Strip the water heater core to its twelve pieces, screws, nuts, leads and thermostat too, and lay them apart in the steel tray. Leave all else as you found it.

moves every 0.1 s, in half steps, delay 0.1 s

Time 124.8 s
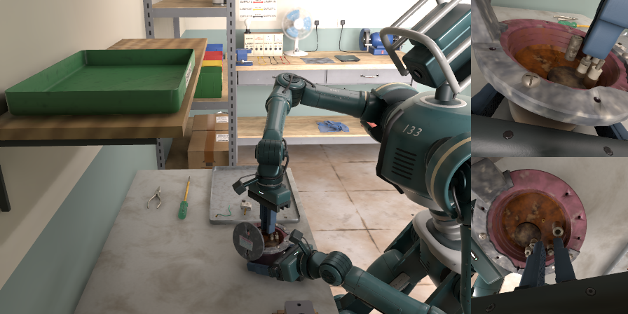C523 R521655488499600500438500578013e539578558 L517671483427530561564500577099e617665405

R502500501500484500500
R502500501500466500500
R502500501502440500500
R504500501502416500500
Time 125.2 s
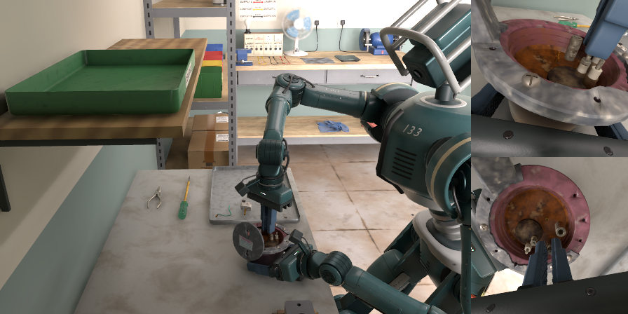C523 R521655488499600499424500565008e539579559 L517671483427530561564500577099e618665406

R504500501502404500497
R502500501502408500500
R501500504500442500500e500498500
R499500504500478500500
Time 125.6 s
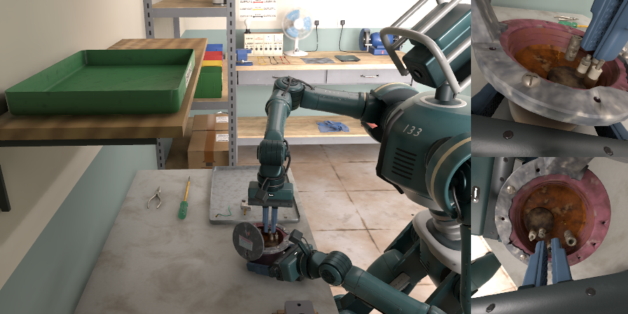C523 R522655487500600500400500506007e539581559 L516671483427530561564500577099e618665406

hold
R499500502
R500500500500500500500
hold
hold
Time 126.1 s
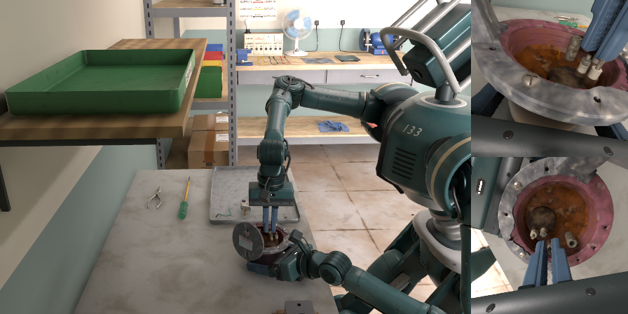C523 R522655487500600499400500502007e539581559 L516671483427529561564500577099e618665406

hold
R500500500
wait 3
R500500500500502500505
R499500502502514500500
R497500503502532500500
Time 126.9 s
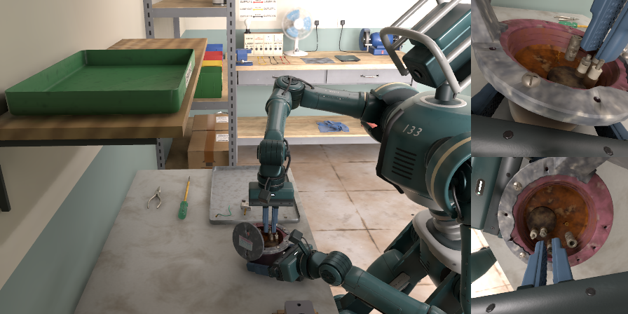C523 R522655488500600500400500506012e539581559 L516671483427529561564500577099e618665406

R497500503500560500500
R498500500500584500500
R498500500500594500500
R496500501500590500500
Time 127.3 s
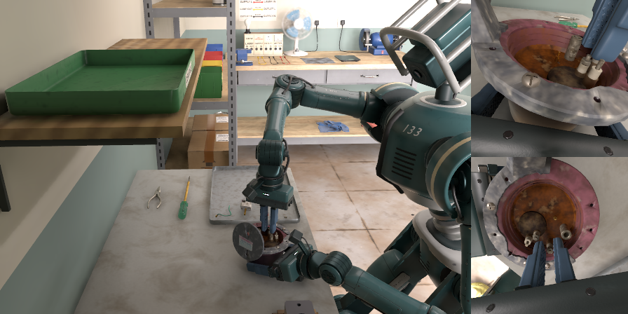C523 R521655488500600500414500552012e539580559 L516671482427529561564500577099e618665406

R499498502500556500500
R500498500500520500500
hold
hold
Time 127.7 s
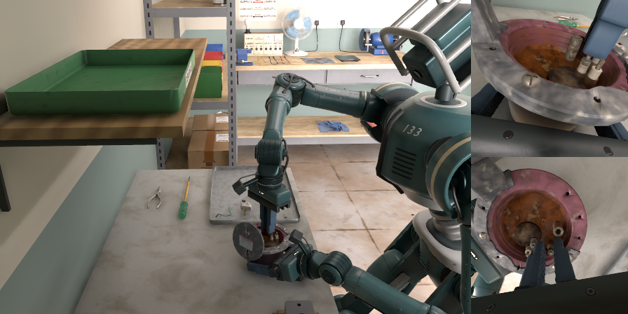C523 R521655488500600500437500578012e539579558 L517671483427530561564500577099e618665405

R502500501500484500494
R502500501500466500500
R502500501502440500500
R502500500502416500500e500502498
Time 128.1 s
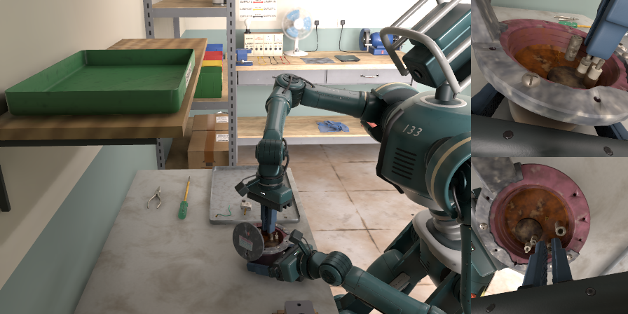C523 R521655488500600500419500559008e539580559 L517671482427529561564500577099e618665406

R504500499500404500500
R502500501500410502500
R500500502500444502500
hold
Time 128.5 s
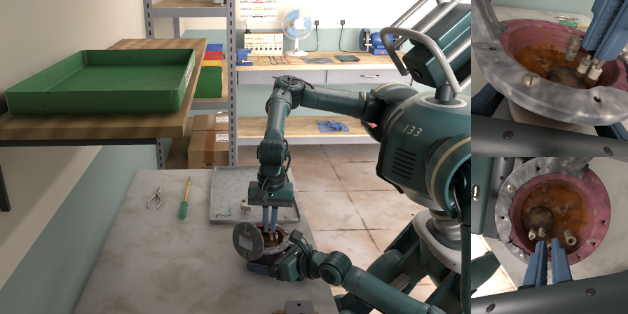C523 R522655488499600500400499503008e539581559 L516671483426530561564500577099e618665406

hold
hold
R499500502500516500505
R498500500500534500500
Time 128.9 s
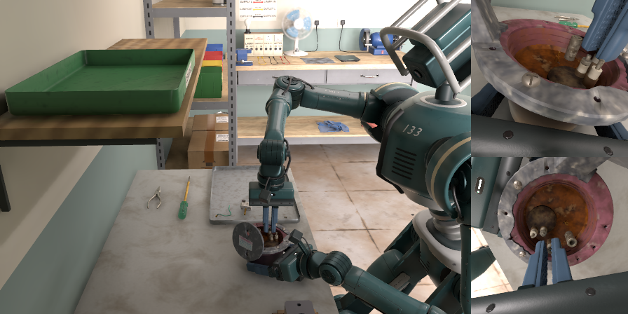C523 R522655488500600500400500505008e539581559 L516671483426530561564500577099e618665406

R496500501502562500500
R498500500500586500500
R496500501500596500500
R496500501500590498500e503484495
